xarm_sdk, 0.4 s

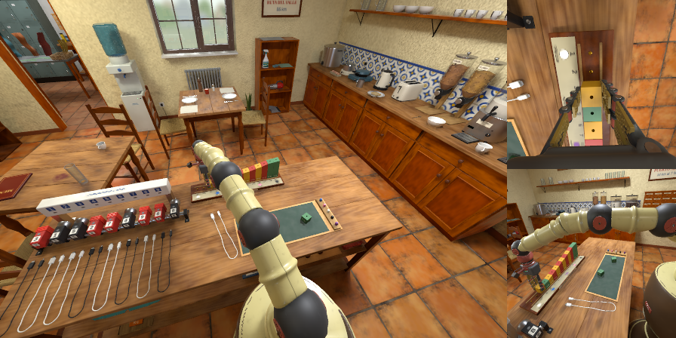R 853 -119 76, 0 1 -100, 92 -39 -1, 39. Base. Camera 49 139 946, 57 -45 -69, -61 -79 0
arm.set_servo_cartesian([852.9, -119.2, 76.4, -179.6, -0.2, 67.1])
arm.set_gripper_position(251)
base.move(0.0, 0.0, 0.0)

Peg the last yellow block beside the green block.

arm.set_servo_cartesian([852.2, -118.9, 66.4, -179.7, -0.2, 67.1])
arm.set_gripper_position(0)
base.move(0.1, 0.1, 0.0)
